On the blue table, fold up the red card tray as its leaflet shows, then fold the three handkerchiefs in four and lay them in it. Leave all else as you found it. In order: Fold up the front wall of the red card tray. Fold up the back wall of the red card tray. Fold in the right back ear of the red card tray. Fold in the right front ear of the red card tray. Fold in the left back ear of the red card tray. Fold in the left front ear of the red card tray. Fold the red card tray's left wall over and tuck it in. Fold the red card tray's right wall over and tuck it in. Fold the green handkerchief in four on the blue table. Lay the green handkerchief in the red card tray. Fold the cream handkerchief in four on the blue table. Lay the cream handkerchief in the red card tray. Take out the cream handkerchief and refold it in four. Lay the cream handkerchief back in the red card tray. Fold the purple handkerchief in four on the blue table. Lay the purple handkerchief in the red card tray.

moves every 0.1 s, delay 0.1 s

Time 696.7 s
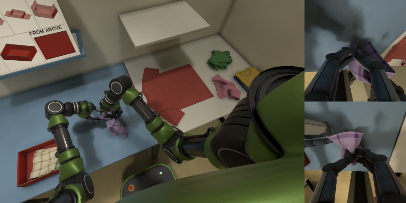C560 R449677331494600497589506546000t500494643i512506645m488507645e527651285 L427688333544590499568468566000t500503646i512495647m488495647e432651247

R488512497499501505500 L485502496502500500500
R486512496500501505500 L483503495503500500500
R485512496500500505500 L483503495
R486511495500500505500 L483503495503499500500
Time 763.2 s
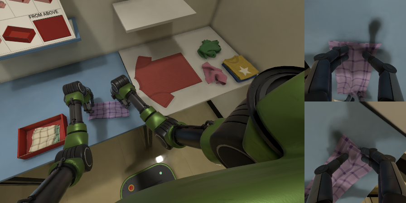C560 R455704365516598488579480442032t500474646i512523646m488523646e518646298 L404704358501598479494521598032t500526646i512477646m488477646e430640270

R502493499t500487500 L499492499
R500489499500500499500t500490500 L500487499500500500500t500500501
R498486498500498500500t500497500 L498483496501502500500t500498500
R495486497501496501500t500502500 L495481491501505500500
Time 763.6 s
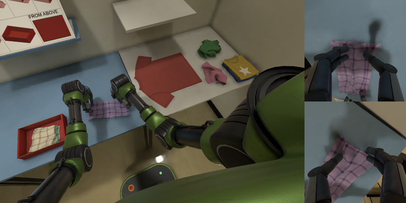C560 R455701365517598487579479442058t500460645i512535646m488535646e518646297 L403701358501598479494521598034t500527646i512477646m488477646e430640269

R493489497501492502500 L489480485503509500500t500498499
R490491496502489503500 L484481480504511499500
R488493496502487503500 L480481477504513499500t500499500
R488494496502487503500t500501500 L480481477504514499500
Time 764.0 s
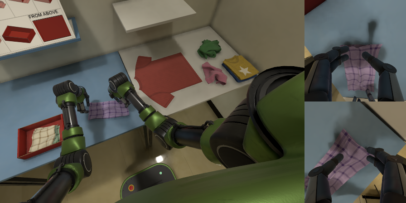C560 R452698364515598491586483451055t500463645i512535646m488535646e518645297 L398694352499599483506517598031t500525645i512477646m488477646e429644263

R488495497502487504500 L480480477504514499500
R488495497502487504500 L480481476504514499500
R488495496502487504500 L480481476504514499500
R487495495501486504500 L479483474504515499500
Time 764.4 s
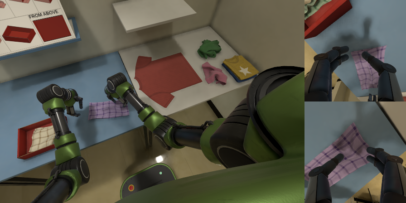C560 R447696363512599496593487465055t500463645i512535646m488535646e517645297 L391687344498599489524511597031t500525646i512477646m488477646e427646257

R485498494501486504500 L478486472504515499500
R483502493500485504500 L477490469503516499500
R481505492500485504500 L476494466503516498500
R480507492500485504500 L476494466502517498500
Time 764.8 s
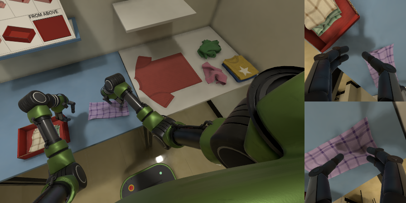C560 R442696361509600498598491480055t500463645i512535646m488535646e516645297 L384683335497600494539507592031t500525646i512477646m488477646e425647253

R480507492500485504500 L475494466502517498500
R480507492500485504500 L476494466502516498500
R481506492500485504500 L478495468502515498500
R484505493500487503500 L481495472502513499500
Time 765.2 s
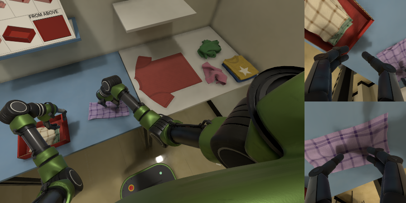C560 R434699359504600499600496501055t500463645i512535646m488535646e512643299 L374681322499600498559502581031t500525646i512477646m488477646e421648248

R488504494500490502500 L485496479502511499500
R492502496500493502500 L490497485501508499500
R496501497 L495498491
hold
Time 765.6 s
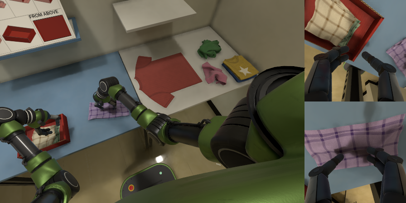C560 R430700357502600500599498511055t500463645i512535646m488535646e510641300 L370681317500600500567500574031t500525646i512477646m488477646e419648247

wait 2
L501499499
hold
R501500500
R501501500
R501503500500499501500
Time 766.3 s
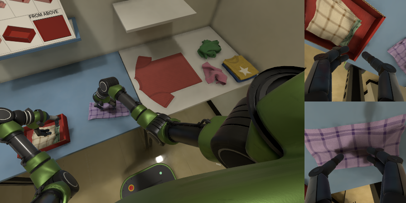C560 R430701357502600500599498511055t500463645i512535646m488535646e510641300 L369680316500600499568500574031t500525646i512477646m488477646e419648247

R501505499
R501506499501498501500
R501507499
R501506499500498501500
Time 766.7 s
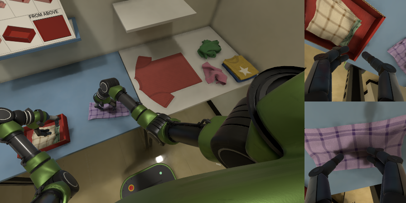C560 R430703357501600500599499513055t500463645i512535646m488535646e510641300 L369680316500600499568500574031t500525646i512477646m488477646e419648247

R501505499
hold
hold
hold
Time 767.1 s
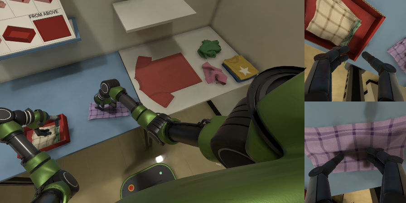C560 R430704357500600500599500514055t500463645i512535646m488535646e510641301 L369680316500600499568500574031t500525646i512477646m488477646e419648247

R501500499
R501501499
R501503499
R501504500
R501504500
R501505499
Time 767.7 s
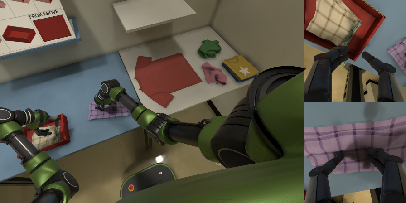C560 R429705357500600500599500514055t500463645i512536646m488535646e510641301 L369680316500600499568500574031t500525646i512477646m488477646e419648247

hold
hold
R502504500m500500501
Ri500499501
R502503500t500499501
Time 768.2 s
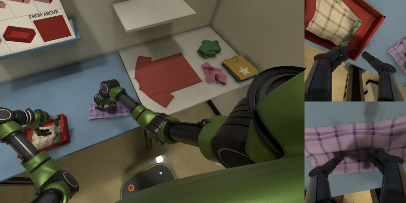C560 R429705357500600500599500514055t500464645i512536646m488536646e510641301 L369680316500600499568500574031t500525646i512477646m488477646e418648247

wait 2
Rt500508500i500492500m500492500
Rt500512500i500488500m500488500
R502503499t500512500i500488500m500488500
Rt500504499i500497499m500497499
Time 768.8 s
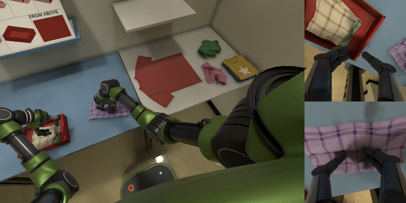C560 R429705357500600500599500514037t500473646i512527647m488527647e510641301 L369680316500600499568500574031t500525646i512477646m488477646e418648247

Rt500513496i500490497m500490497
Rt500520493i500485496m500485496
Rt500521493i500483496m500483496
R501501499t500514495i500488497m500488497
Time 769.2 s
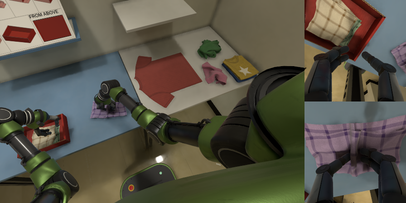C560 R430706357500600500599500514012t500487641i512516644m488516644e510641301 L369680316500600499568500574031t500525646i512477646m488477646e419648247

R501501500t500504499i500494499m500494499
R501502500t500498503i500499501m500499501
Rt500496504i500501502m500501502
R501503499t500495503i500503502m500503502
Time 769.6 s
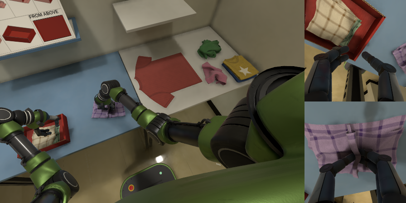C560 R429706357500600500599500514001t500492641i512510643m488510643e510641301 L369680316500600499568500574031t500525646i512477646m488477646e418648247

Rt500496502i500503502m500503502
Rt500495502i500503502m500503502
Ri500504502m500504502
R502503499t500495502
Rt500495502i500504502m500504502
hold
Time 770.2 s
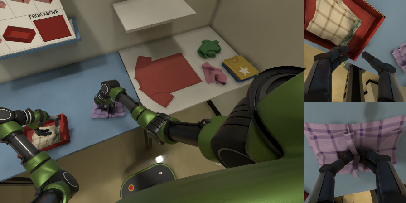C560 R429706357500600500599500514006t500488643i512511644m488512644e510641301 L369680316500600499568500574031t500525646i512477646m488477646e418648247

Rt500496502i500504502m500504502
hold
Rt500496502i500504502
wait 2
R502503499t500501500i500500501m500500501
Rt500509497i500494498m500494498
Rt500516492i500488495m500488495
R502502499t500517492i500487495m500487495
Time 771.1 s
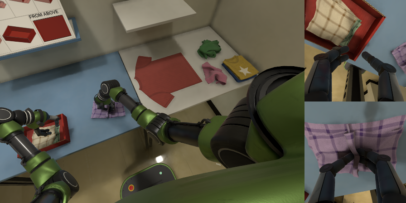C560 R429706357500600500599500514000t500492642i512509644m488509644e510641301 L369680316500600499568500574031t500525646i512477646m488477646e418648247

hold
R502502499
Rm500488496
Rt500515493i500489496
hold
R502503499
Ri500489495m500488495
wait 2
R501499499
R502499499
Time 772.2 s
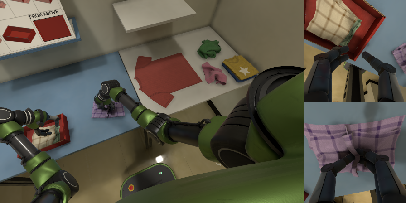C560 R429706357500600500599500514000t500492642i512508644m488508644e510641301 L369680316500600499568500574031t500525646i512477646m488477646e418648247

R502495499
R502491499t500515492i500489495
R501486499m500487495
R501484499501500500500
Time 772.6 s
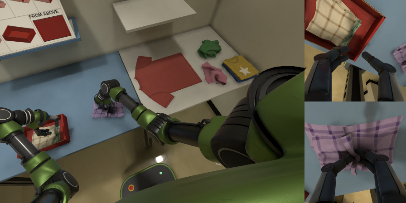C560 R430704357500600500599500514000t500493642i512507644m488509644e510641300 L369680316500600499568500574031t500525646i512477646m488477646e419648247

R501484499
R501485499
R501488500
R501491500
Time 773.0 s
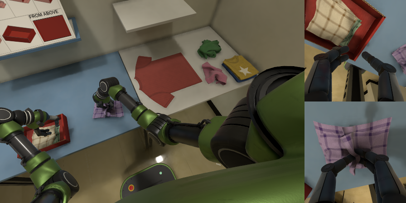C560 R430699357500600501599500514000t500493642i512507644m488508644e511642300 L369680316500600499568500574031t500525646i512477646m488477646e419648247

hold
hold
hold
R501496500
R501493500
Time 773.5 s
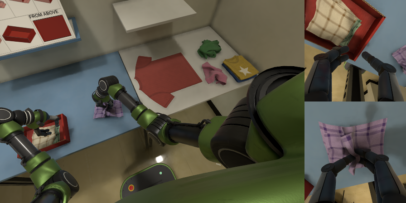C560 R430697357500600501599500514000t500493642i512507644m488508644e511642300 L369680316500600499568500574031t500525646i512477646m488477646e419648247

R501488500
R501484499
R501479499
R501476499
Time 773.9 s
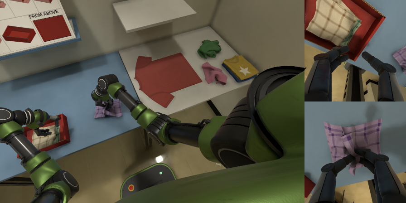C560 R429694357500600501599500514000t500493642i512507644m488508644e511642300 L369680316500600499568500574031t500525646i512477646m488477646e419648247

R501475499
R502475499
R502475499
R501474500
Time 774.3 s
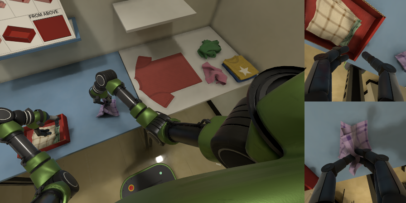C560 R430686357500600501599500514000t500493642i512507644m488508644e510641300 L369680316500600499568500574031t500525646i512477646m488477646e419648247

R501474499
R501474499
R501475498500497500500
R501474498500495500500
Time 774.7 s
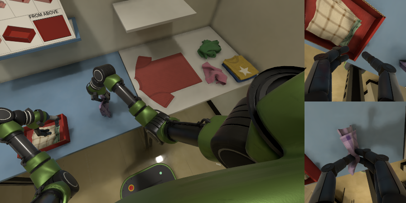C560 R430677356500600501599500514000t500493642i512507644m488508644e509641301 L369680316500600499568500574031t500525646i512477646m488477646e419648247

R501475497500493500500
R501475497500493500500
R501477496499493500500
R501479497499494500500
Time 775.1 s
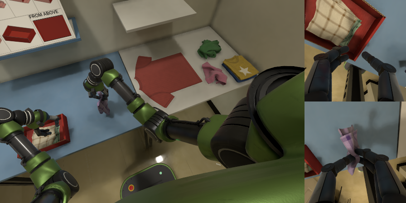C560 R429669356500600501598500521000t500493642i512507644m488508644e507639303 L369680316500600499568500574031t500525646i512477646m488477646e419648247

R501484497500495500500
R501488498500496500500
hold
R501496499
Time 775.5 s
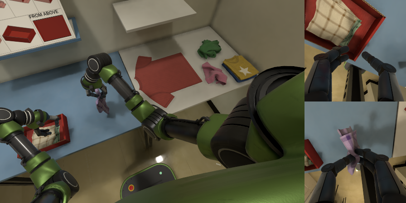C560 R429662355500600501596500528000t500493642i512507644m488508644e506637305 L369680316500600499568500574031t500525646i512477646m488477646e419648247

hold
hold
hold
hold
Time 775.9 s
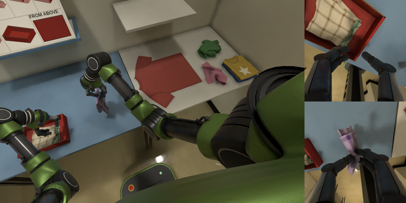C560 R429662355500600500596500528000t500493642i512507644m488508644e506637305 L369680316500600499568500574031t500525646i512477646m488477646e419648247

hold
hold
hold
hold
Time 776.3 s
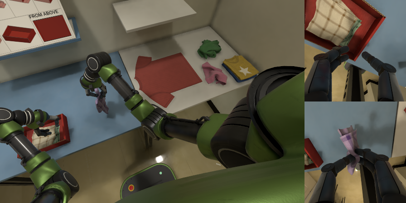C560 R429662355500600500596500528000t500493642i512507644m488508644e506637305 L369680316500600499568500574031t500525646i512477646m488477646e419648247

hold
hold
hold
hold
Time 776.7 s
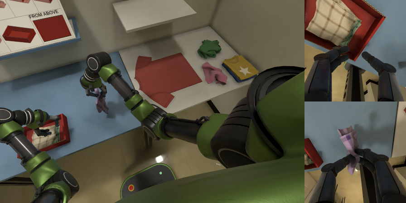C560 R429662355500600500596500528000t500493642i512507644m488508644e506637305 L369680316500600499568500574031t500525646i512477646m488477646e419648247

hold
hold
hold
hold
R502497499500499500500
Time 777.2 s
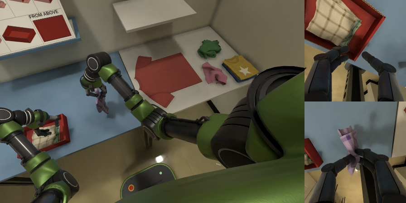C560 R429662355500600500596500528000t500493642i512507644m488508644e506637305 L369680316500600499568500574031t500525646i512477646m488477646e419648247

R502494499500497500500
R501492499500496500500
R501491499500496500500
R501492499500496500500
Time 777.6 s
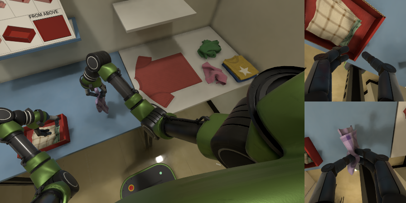C560 R429660355500600500595500531000t500493642i512507644m488508644e505636305 L369680316500600499568500574031t500525646i512477646m488477646e419648247

R502492499500497500500
hold
R502496499500499500500
hold
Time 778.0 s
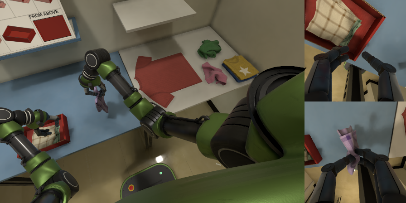C560 R429658354500600500594499534000t500493642i512507644m488508644e504636306 L369680316500600499568500574031t500525646i512477646m488477646e419648247

hold
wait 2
B500501500
B500506500
B500515500
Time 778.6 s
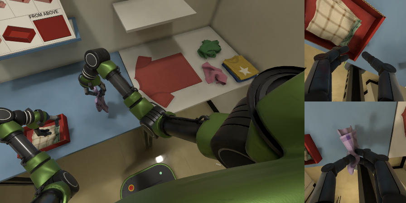C560 R429658354500600500594499535000t500493642i512507644m488508644e504636306 L369680316500600499568500574031t500525646i512477646m488477646e419648246

B500524500
R497500498 B500532500
B500539500
B500545500
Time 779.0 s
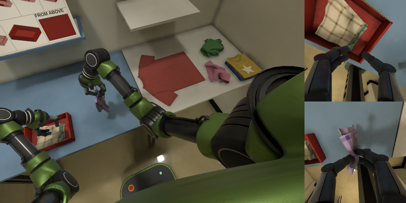C560 R429658354500600500594500535000t500493642i512507644m488508644e503636306 L369680316500600499567501574031t500525646i512477646m488477646e417648246

B500551500
B500555500
B500559500
B500561501
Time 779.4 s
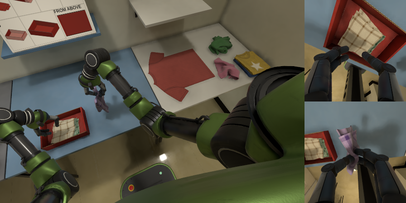C560 R429658354500600500594500535000t500493642i512507644m488508644e501636305 L369680316500600499568501574031t500525646i512477646m488477646e415648245

B500563501
B500563500
B500561500
B500558500
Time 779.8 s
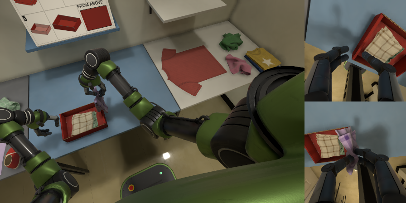C560 R429658355501600500594499535000t500493642i512507644m488508644e502636305 L370680316500600499568500574031t500525646i512477646m488477646e416648245

B500555500
B500550500
B500544500
B500538500
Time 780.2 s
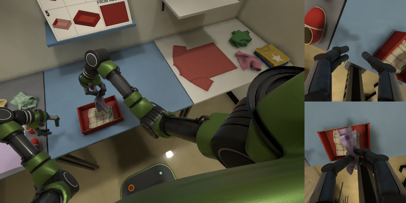C560 R430658355501600500594499535000t500493642i512507644m488508644e505636306 L370680316500600499568500574031t500525646i512477646m488477646e419648247

B500531500
B500522500
R503499500500500501500 B500514500
hold
